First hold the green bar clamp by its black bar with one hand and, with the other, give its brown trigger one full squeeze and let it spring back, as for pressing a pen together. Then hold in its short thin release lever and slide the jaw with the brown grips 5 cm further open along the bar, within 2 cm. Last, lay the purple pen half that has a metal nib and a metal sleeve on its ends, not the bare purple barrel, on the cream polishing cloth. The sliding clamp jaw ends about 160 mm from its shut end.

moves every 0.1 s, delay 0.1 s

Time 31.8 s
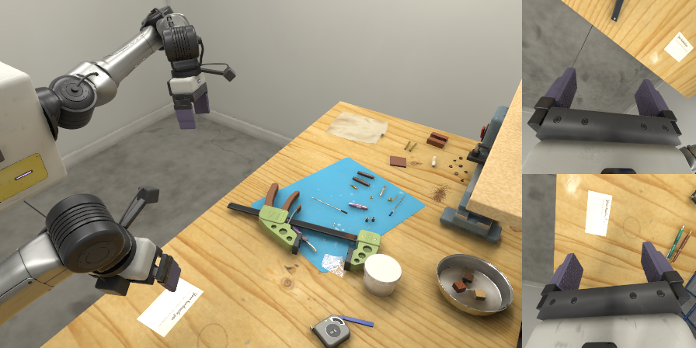C539 R452634344515592536598492481094e378619291 L458623454511598485481487403094e425592537

hold
B500502500
B500506498
B500512496
B500518495
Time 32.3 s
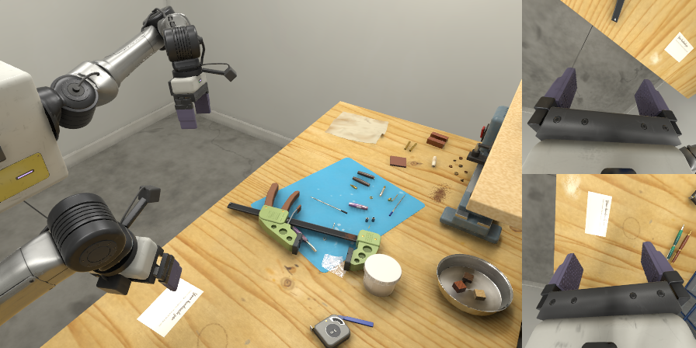C539 R453634345515592535598492481094e378619293 L459623456510598485481487403094e427592539

B500524493
B499529491
B499535490
B499540489
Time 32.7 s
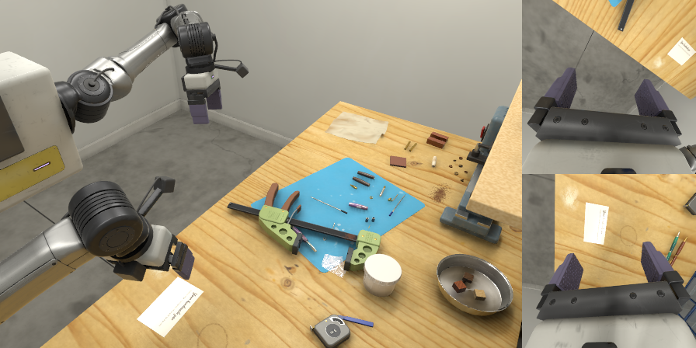C539 R458634353516592535597492478094e383619302 L467623463510598485478487403094e438592547

B498545487
B497550485
B497554484
B496558483
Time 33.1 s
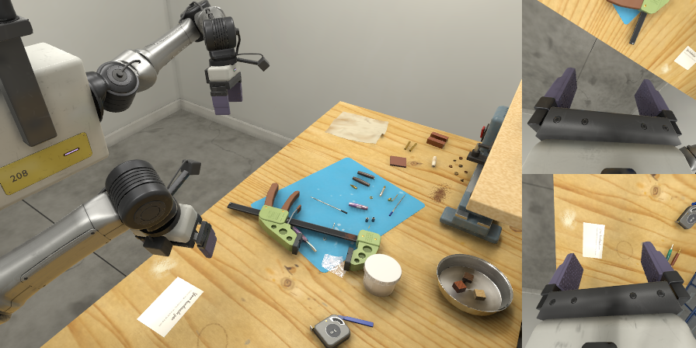C539 R466634364517592535596492475094e387619314 L479623474509598484475487404094e450592557

B495561482
B494564481
B492566481
B491569480
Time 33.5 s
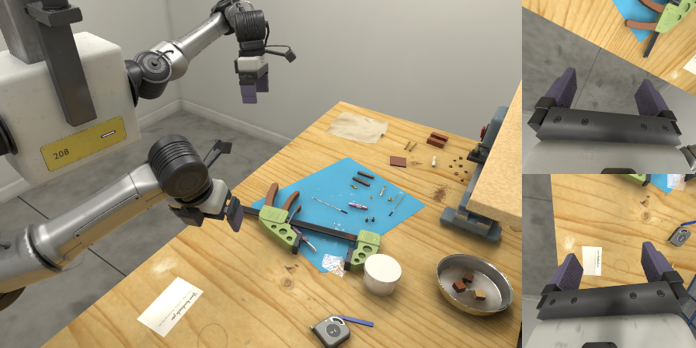C539 R478634381519592534595492469094e396619334 L497623489509598484469487406094e472592573

B491570479
B489571479
B487572479
B486572479
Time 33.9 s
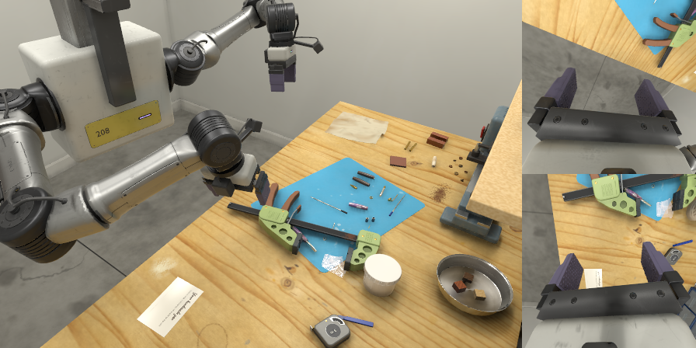C539 R490634400521592532593492463094e406619359 L516623507508598483464487408094e497592592

B485571479
B485569479
B484568480
B483566480
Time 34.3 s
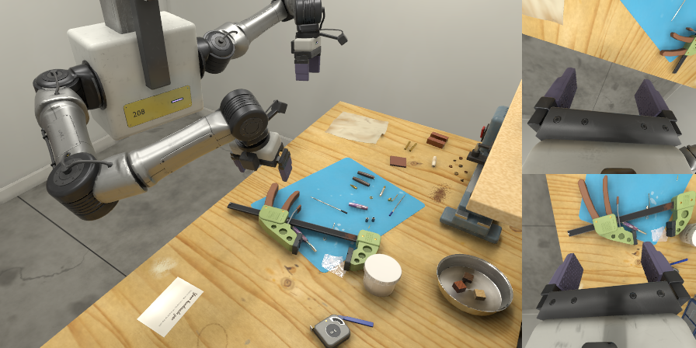C539 R503634420523592531590492457094e416619384 L536623525506598483458487410094e522592611

B482563481
B482560482
B483556483
B483552484
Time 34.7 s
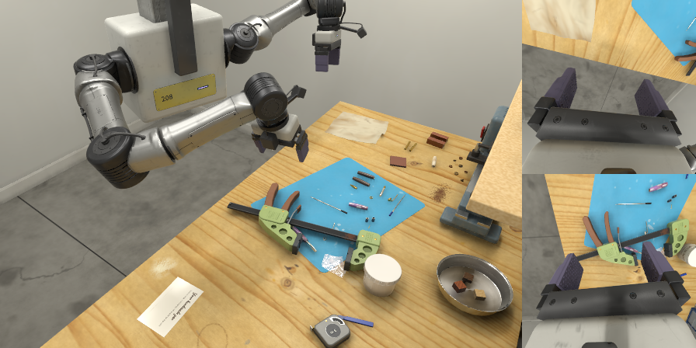C539 R513634439525592530588492452094e425619408 L552623542505598483453487413094e544592628

B484548485
B485544486
B486540488
B487534489
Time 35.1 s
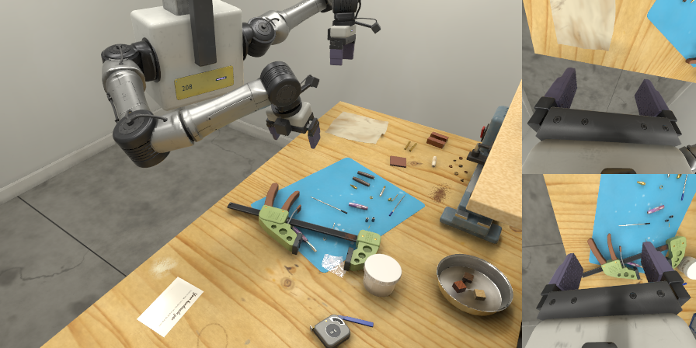C539 R522634453526592528585492448094e433619427 L565623554505598482449487415094e562592641

B488529491
B491524492
B493519494
B494513496
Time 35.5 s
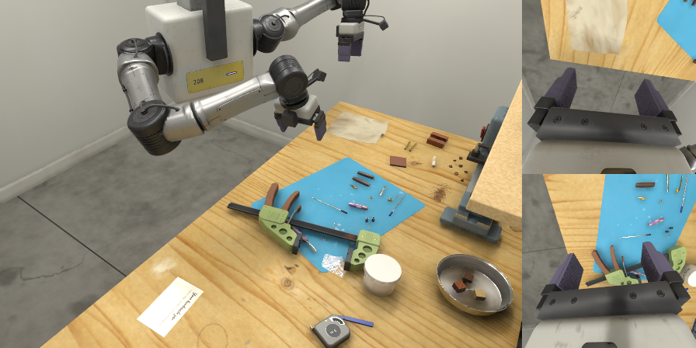C539 R527634462527592528584492446094e438619440 L573623562504598482446487417094e574592650

B497507498
hold
hold
hold
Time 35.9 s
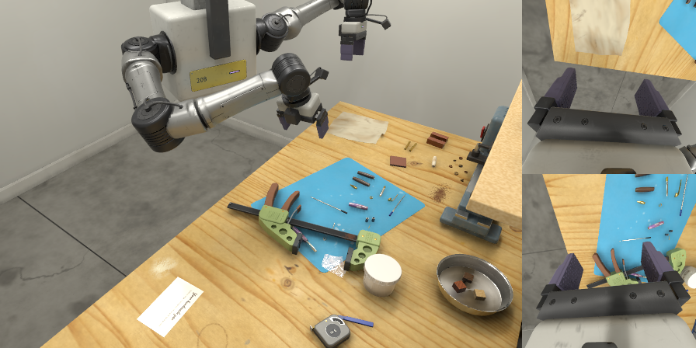C539 R527634463527592527584492446094e438619442 L574623563504598482446487417094e575592652

hold
hold
hold
hold
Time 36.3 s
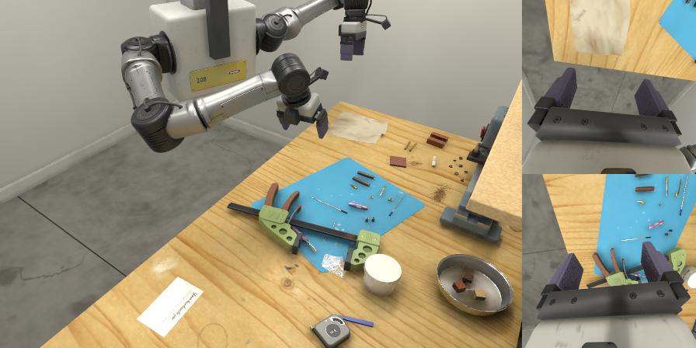C539 R527634463527592528584492446094e438619442 L574623563504598482446487417094e575592651

R494505497501504499460 L493504488499503499500
R488509494501509498460 L487509476497506498500
R484511492501512497460 L483512468496508498500
R484511493502512497500 L481512466495509498500
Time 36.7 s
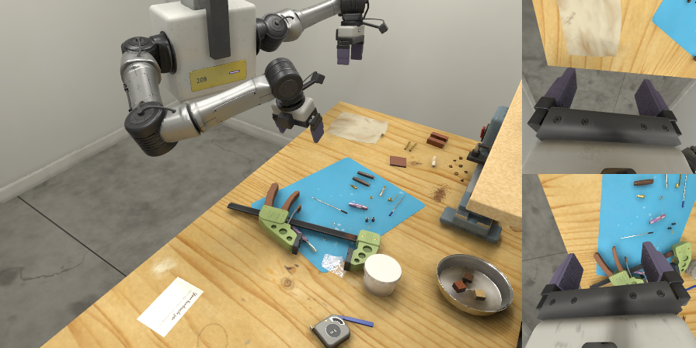C539 R523637461532591525577490436085e431622440 L569626554505597478439486422094e585602641

R485512492503513496461 L480514462494511498500e531561439
R484512491503515496500 L478515457494513497500e524553433
R482513491502517496500 L475516454493515496500
R483512492502517496500 L474516454493516495500
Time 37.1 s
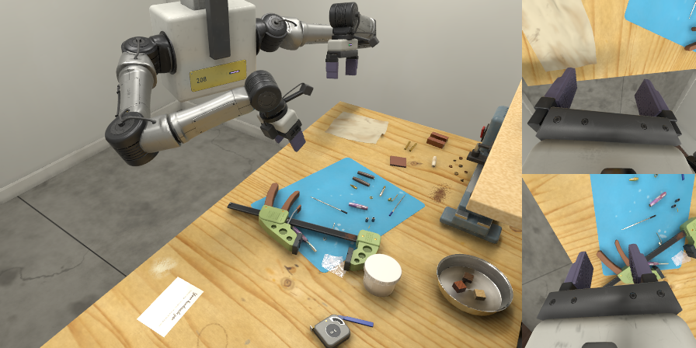C539 R517642458541589521562489423054e423627439 L561631538504595470427482434094e594621620

R484512492503516496500 L474516454492516496500e503523446
R484512492503516496500 L475515455492516496500e500517454
R484512492503517496500 L477515456492517495500
R484512492503517496500 L476515457492517496500
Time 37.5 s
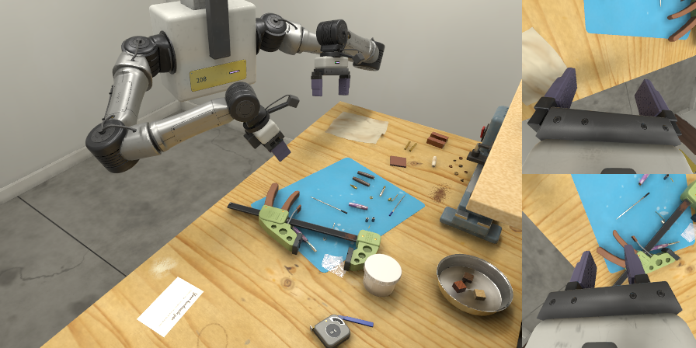C539 R510647454551585513540489409046e410632438 L550638518502591458412482456094e597633595

R484512491502517495500 L476515457492516496500
R484512491502517495500 L477515457491516496500
R484512492503516496500 L476515457491516496500
R484512492503516496500 L476516457492516496500
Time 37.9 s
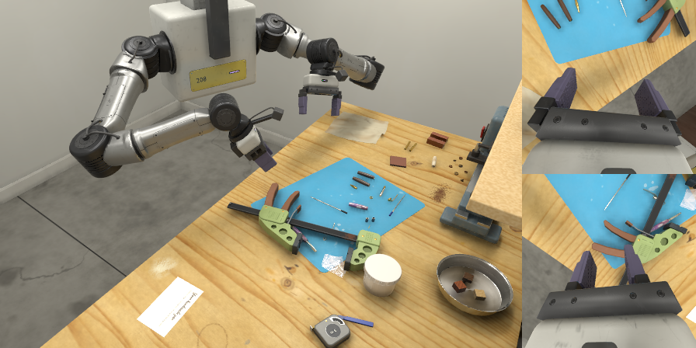C539 R503652450559581501514491401046e399637440 L540645499496585448403484482094e593643577

R483512490502517496500 L476516456492516496500
R482512490502517496500 L476516455492516496500
R481513491503516496500 L475516455492516496500
R481514490503516496500 L475516454492515496500
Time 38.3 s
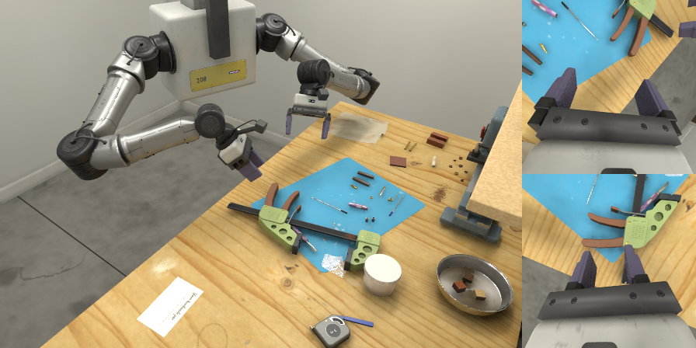C539 R494658446563577488486496401046e386642443 L527652477486579440401491511094e584651559

R481514490502515496500 L476516455492514496500e480513472
R483513492501513497500 L477516456493513497500e479512473
R485511493501510498500 L478516459494511498500
R487508494501505499500 L483513465495508498500
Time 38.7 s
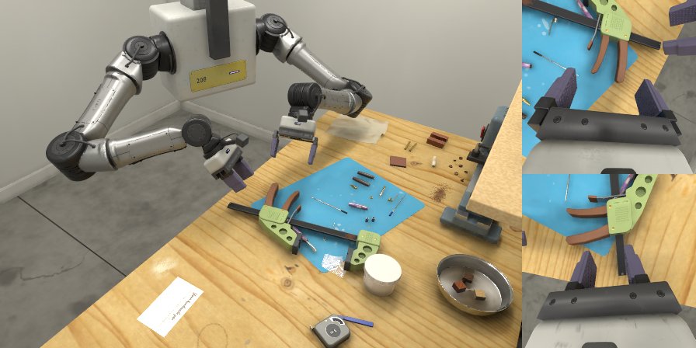C539 R487663442563574478468499405046e379645446 L517658459479574436404497529094e577655549

R491506496 L487510473497505499500
R496503498500501500500 L491508481
L496505488
R500500500500500500500 L499502495500500500500
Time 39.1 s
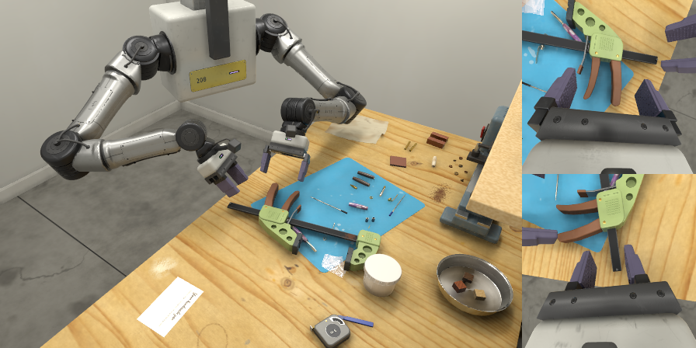C539 R484665440563574476464500407046e374645448 L511662449475572435406500535094e571656541

L501501499
R500500500
hold
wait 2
Le505491500
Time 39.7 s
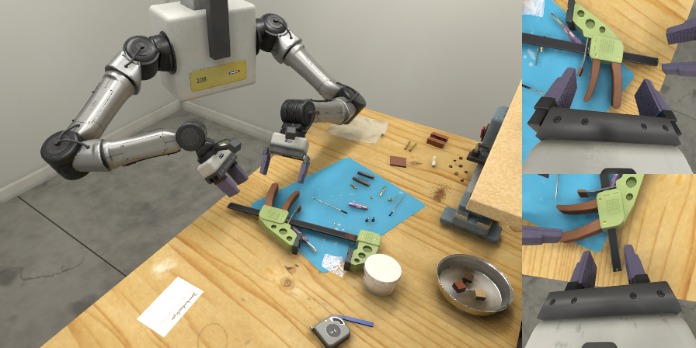C539 R484665440563574476464500407046e374645448 L511663448475572435406500535094e570656540

Le512479499
Le515471497
Le514470497
L500499500e512470497
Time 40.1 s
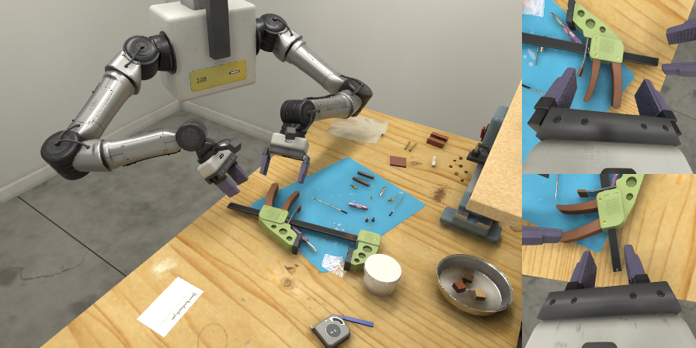C539 R484666440563574476465500407046e374645448 L512663448476572435406500535094e575645539

Le508478498
hold
hold
R499501500 L500502500
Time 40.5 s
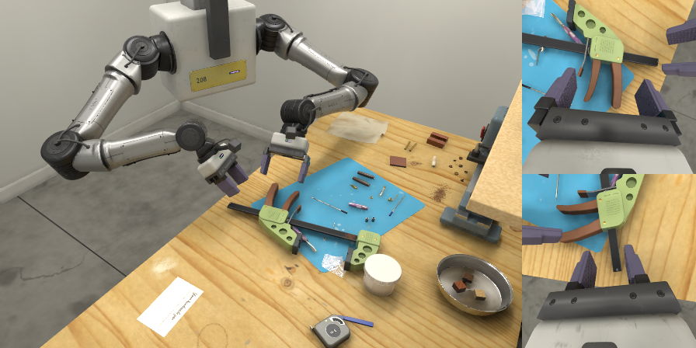C539 R484665440563574476465500407046e374645448 L511663448476572435406500535094e577639538

R498507499 L499507499
R497515498 L498515499
R495523498 L498523499
R495527499e492506506 L499527499
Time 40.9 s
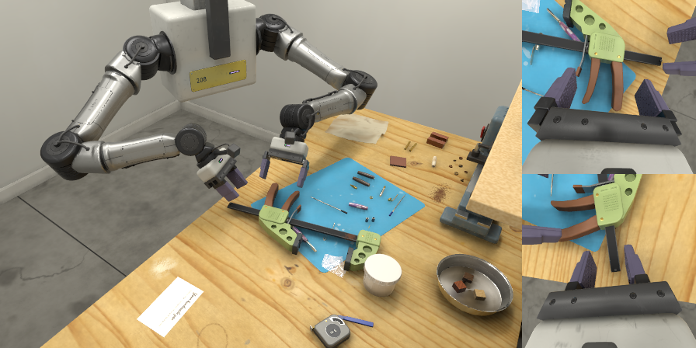C539 R483671440563574476465500407046e372647450 L511669447476572435406500535094e576643539

R497525499 L499525499
R499520500500499500463 L500520499
R500514500 L500514500
R500509500500500500500 L500508500
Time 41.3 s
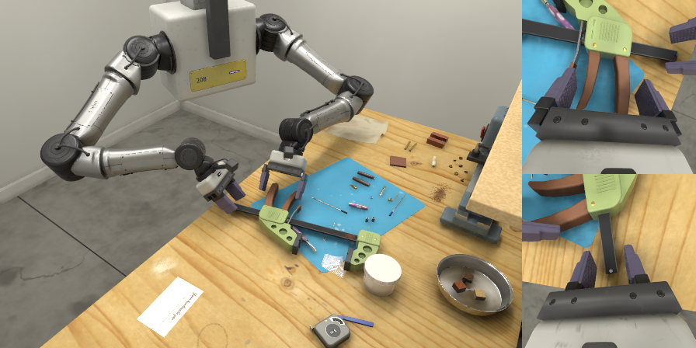C539 R482681440563574477465500406046e371650451 L511678447476572435406500535094e575647540

R500504500 L500504500
hold
hold
R500500500500500500471
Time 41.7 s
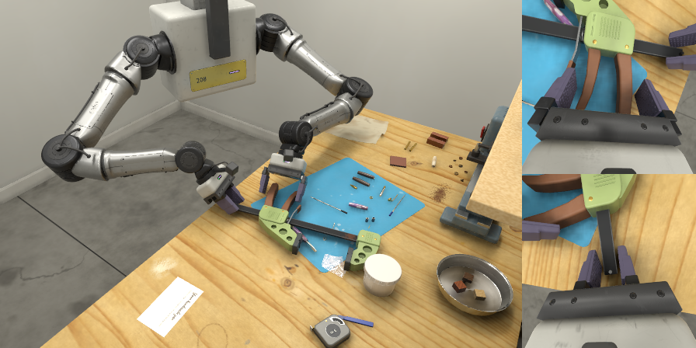C539 R482682440563574477465500406020e371650452 L511679447476572435406500535094e575648540

hold
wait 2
L499500500500500500460
L498500501500500500460
L497500501500500500460
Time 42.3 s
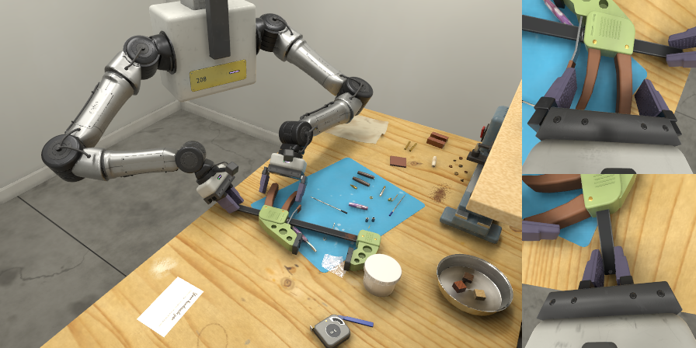C539 R482682440563574476465500406020e371650452 L511679447476572435406500535094e575648540

L497500501
L497500501500500500460
L495500502500500500461
L494500502500500500465
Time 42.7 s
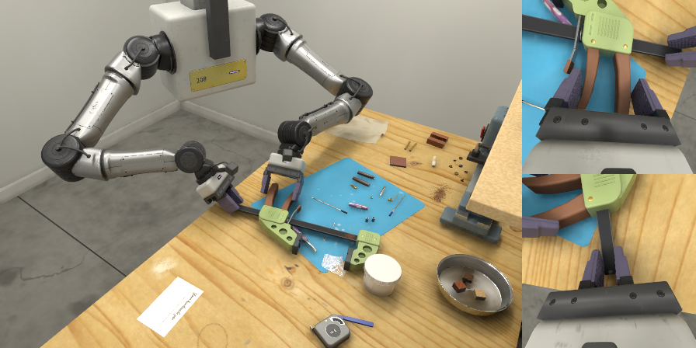C539 R482682439563574477465500406020e371650452 L510679447476572435406500535071e574648540

hold
R502500500
hold
L501500498500502501534
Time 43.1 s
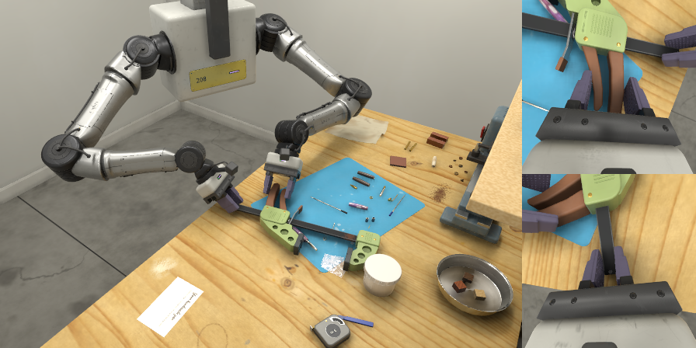C539 R482682440563574476464500407020e371650452 L509679448477572434406501533050e574648540

L503500498
L505500497
L504500497
L502500498
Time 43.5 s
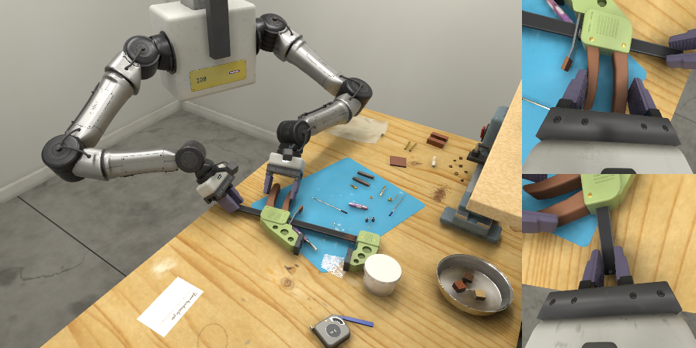C539 R482682439563574476465500406020e371650452 L511679447477572434406501533071e574648540

L503500499
L502501499500501500504
hold
hold
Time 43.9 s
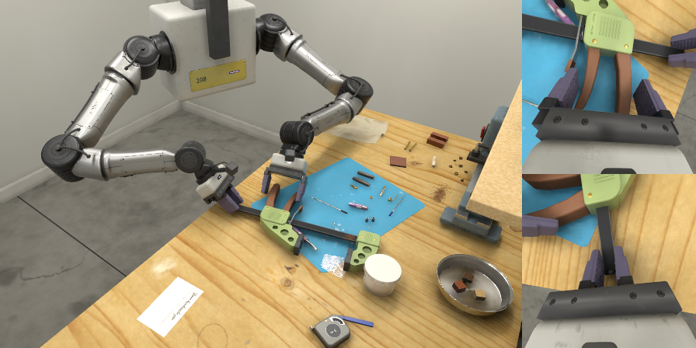C539 R482682439563574476465500406020e371650452 L512679446476572435406500535089e575647540

hold
L500488500
L501478499500500500471
L505480493
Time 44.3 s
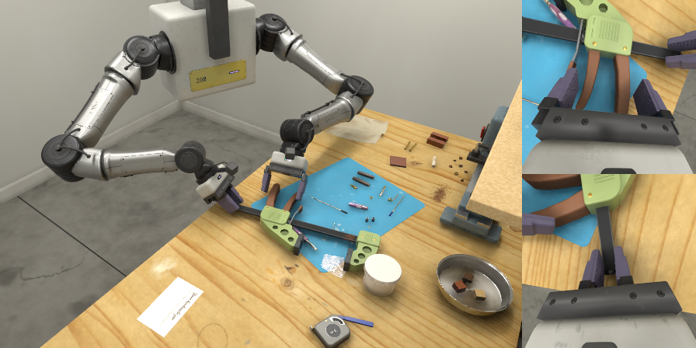C539 R482682439563574476465500406020e371650452 L512674446476572435406500535089e576645539

L509489488
L513494482
L516499479
L514506482
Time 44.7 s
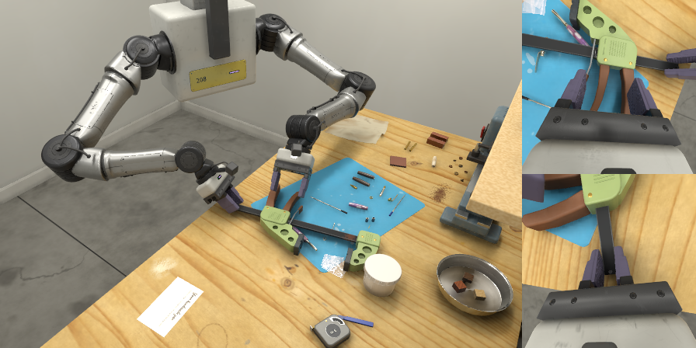C539 R482682439563574476465500406020e371650452 L517671439476572435406500535060e575641537

L509512488
L504516494
L501516498500500500466
L500512500
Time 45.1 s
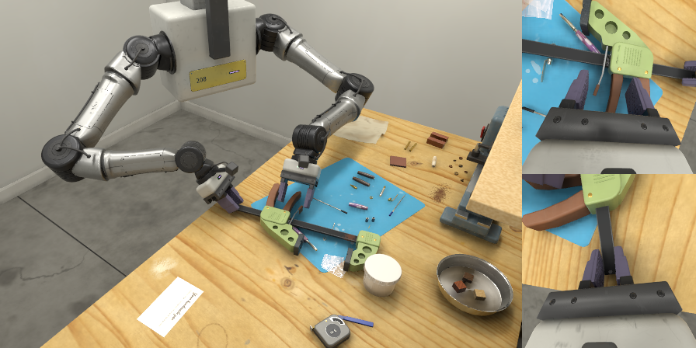C539 R482682439563574476465500406020e371650452 L519677436476572435406500535060e573643536

L499506501
L497501502
L496500502
hold
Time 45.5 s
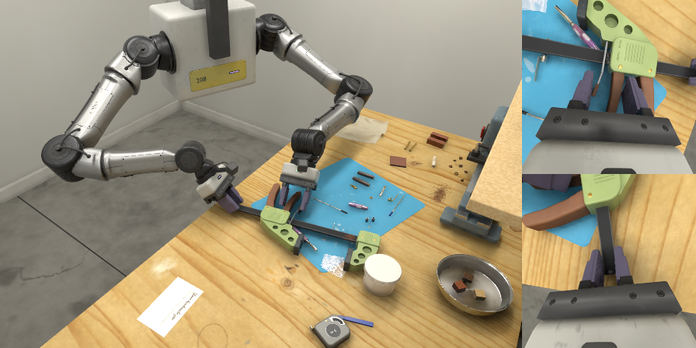C539 R482682439563574476465500407020e371650452 L519679436476572435406500535043e573644536

L498500500
hold
L501500499500499500490
L501500499500499500490
hold
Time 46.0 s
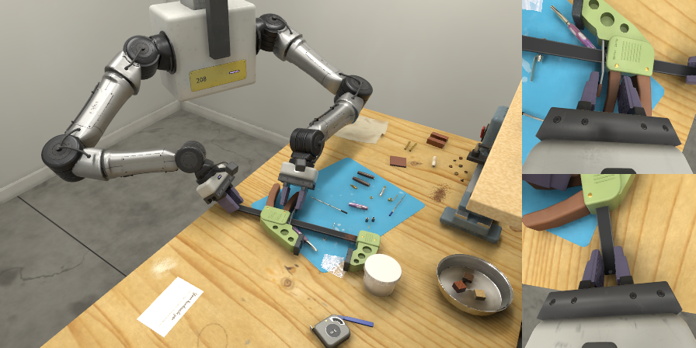C539 R482682439563574476465500406020e371650452 L518679437475572435407500536032e573644536

hold
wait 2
L497500500
L492500502
L485500505
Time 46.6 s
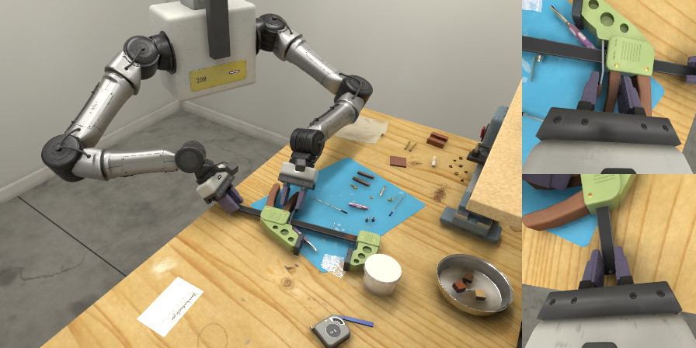C539 R482682439563574476465500406020e371650452 L517679437475572435407500536032e573645536

L480500507
L479500507
L480500507
L482500506
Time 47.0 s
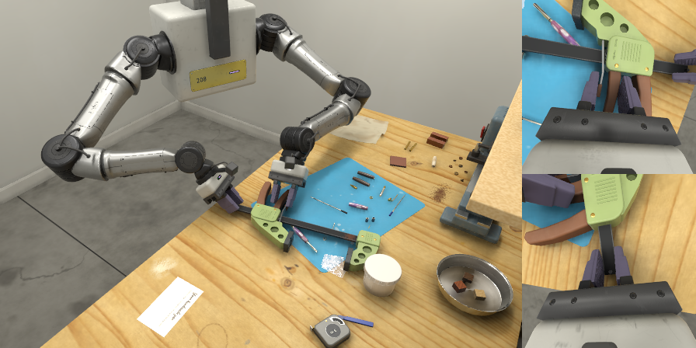C539 R482682439563574476465500406020e371650452 L510679439476572435407501536032e572646535

L486500505500499501529
L491500503
L495500501
hold
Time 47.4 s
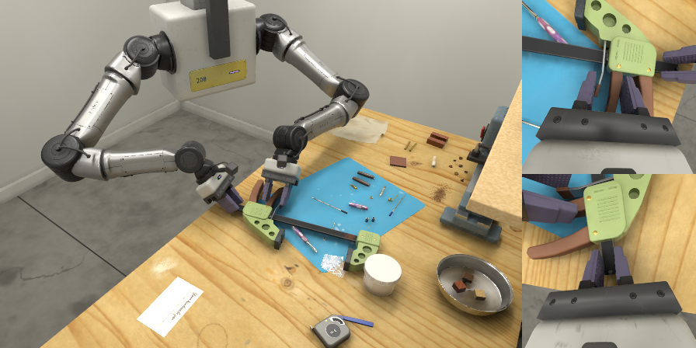C539 R482682439563574476465500406020e371650452 L506679441476572435406501535052e570647534

hold
hold
hold
hold
R501500500500500500526 L502489500e501497499
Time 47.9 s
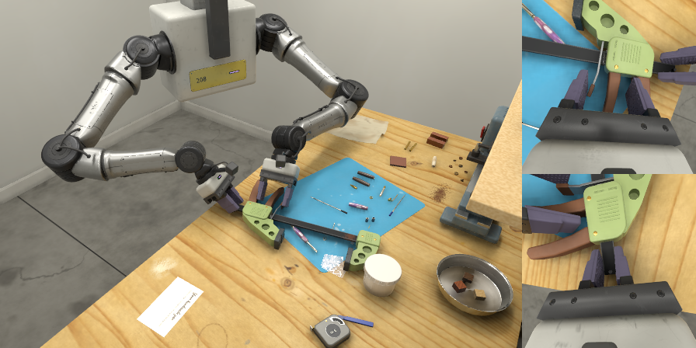C539 R482682439563574476465500406020e371650452 L506679441476572435406500535061e570647534

L503479498501499500460e502491497
L506476494502494500500
L509479489504488500500
L511486485506484500500
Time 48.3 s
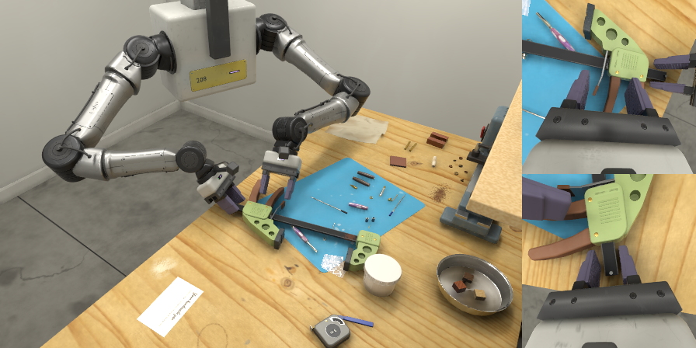C539 R482682440563574476465500406037e371650452 L508671439480573435404499529053e570644532

R499498500 L512494482506482501500
R498491500 L513498482506481501500
R497483499 L512499483506482500500
R493474493 L511500483506482500500
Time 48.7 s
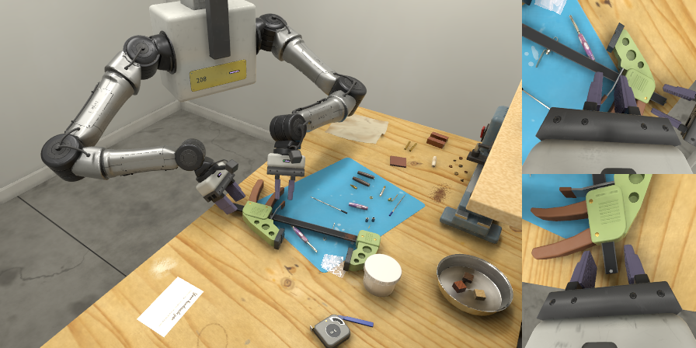C539 R482679440563574476465500406046e371650452 L513668432496579439400496502021e565640526

R488469487 L512500483506482500500
R484471482 L512500483506482500500
R483477481 L512500483506482500500
R485482483 L512500483506482501500
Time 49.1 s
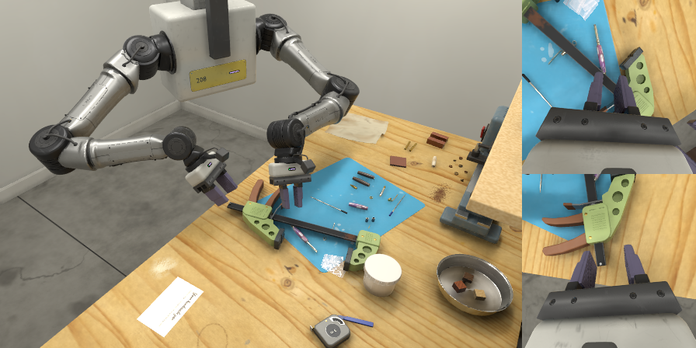C539 R475666433563574476465500406046e365641450 L519668423513585449404497471021e555637517

R489487487 L512500483505483501500
R495492492 L511500485505486500500
L510500487504488500500
L508499488502492500500
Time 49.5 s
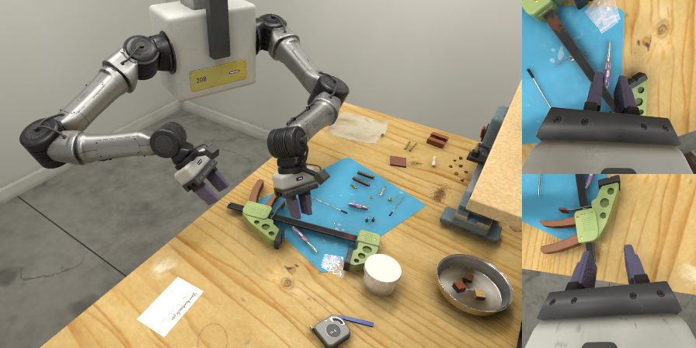C539 R472662429563574476465500406046e363638451 L524668416522589460413499450021e546633510

L506500490501495499500
L503500494
hold
L500500500500500500500
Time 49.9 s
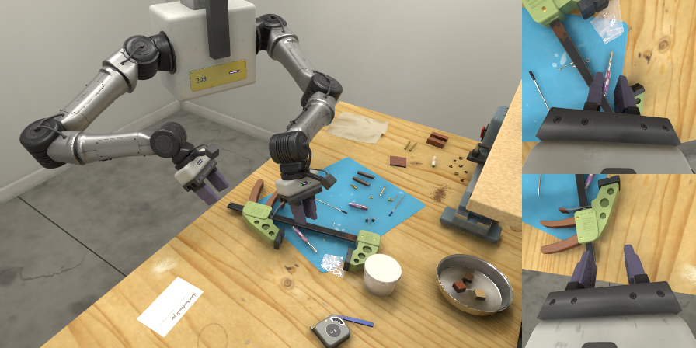C539 R472662429563574476465500406046e363638451 L526668414525589462416500446021e543631508

hold
L500501500
L501506497
L504514493
L505521490500501500500
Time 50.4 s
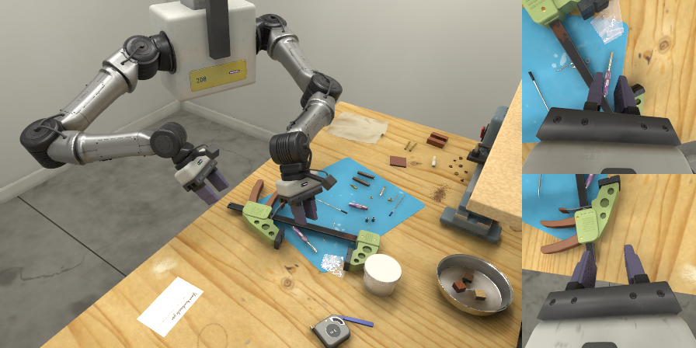C539 R472662429563574476465500406046e363638451 L526670413525589462416500446021e541632508

L505525490
L503524493
L501520497
L500514499
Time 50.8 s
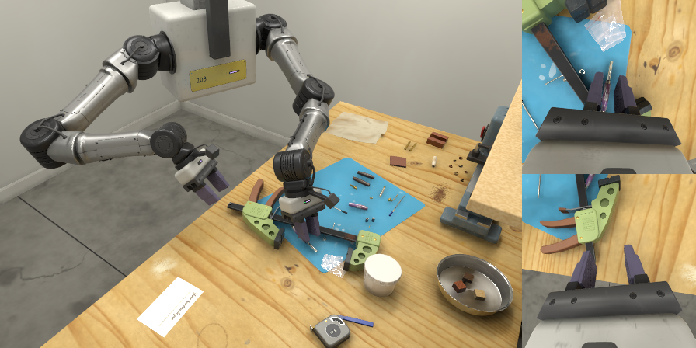C539 R472662429563574476465500406046e363638451 L528680409524589462415500447021e535636506

L501508500
L501503500
hold
L500501500500500500479
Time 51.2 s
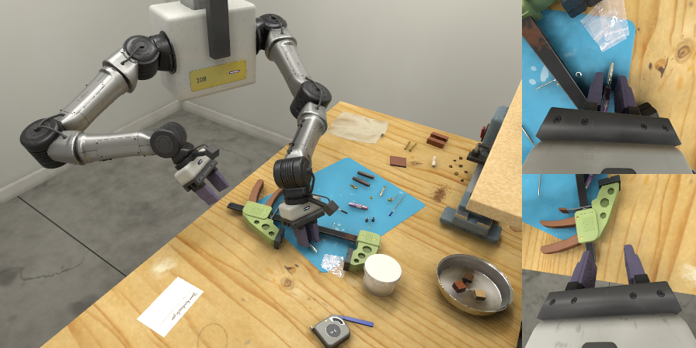C539 R472662429563574476465500406046e363638451 L528683409524589462415500447021e535637506

hold
hold
hold
hold
hold
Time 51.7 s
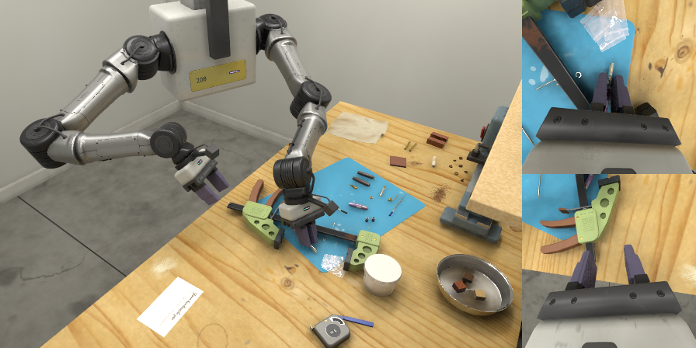C539 R472662429563574476465500406046e363638451 L528683409524589461415500447010e535637506

L501501500
L501501496
L501501493
L499500491
L499499491
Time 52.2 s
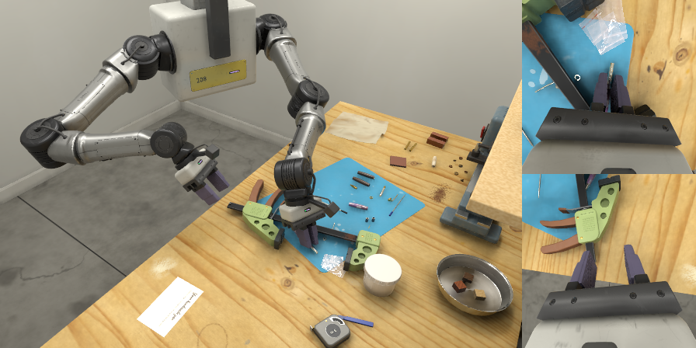C539 R472662429563574476465500406046e363638451 L528683407524589462415500447010e530635505

L499494494
L500488498
L501480500
L500475499
